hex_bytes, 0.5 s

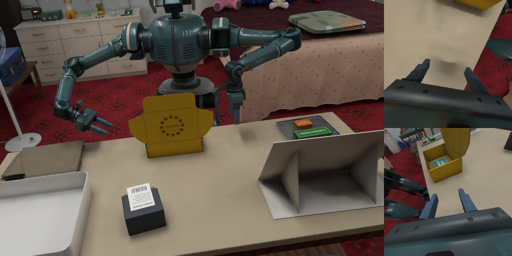R -422 695 1219, 88 47 -13, -15 1 -99, 50. L 129 684 1235, -1 100 -1, -12 1 99, 84. Base. Camera 1593, -4 51 86, 100 8 0

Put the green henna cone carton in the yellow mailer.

8008008008008008008AB22E6E88607F17FB7C350B800800800
